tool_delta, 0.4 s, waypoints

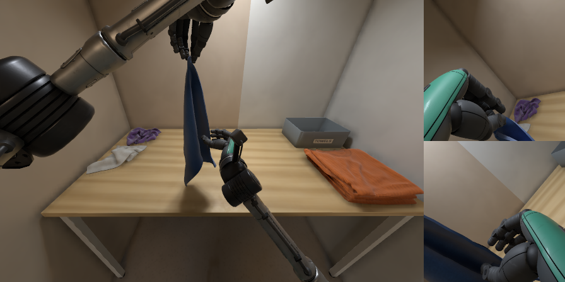R -8 226 409, -72 5 69, 69 -1 72, 27, tips 15 26 124, 21 68 125, 4 68 125, -12 68 121, -27 70 109. L -54 -2 443, -28 85 45, 46 53 -72, 0, tips 17 -37 124, 22 -53 126, 3 -48 125, -11 -43 119, -28 -49 109. Base. Head 0 24. Camera 523, 0 52 86, 100 0 0

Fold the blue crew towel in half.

R499500502500500500501t500500500i500500500m500500500r500500500l500500500 L500500500t505457475i495529485m502511493r500501499l500500500 B500500500
